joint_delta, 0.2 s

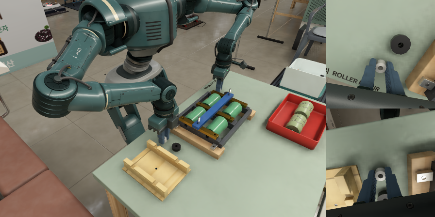R joints 79 59 -109 132 -113 74 -107, 303 -210 16, 0 0 -100, -7 100 0, 18. L joints 77 58 -107 135 -116 76 94, 289 202 16, 1 1 -100, 22 -98 0, 19. Torso joints 401. Base. Camera 672 -632 600, -52 59 -62, 75 66 -1

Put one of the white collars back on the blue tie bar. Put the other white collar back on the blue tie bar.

R522507516516531520492498 L519504518514531520504496 B500500500
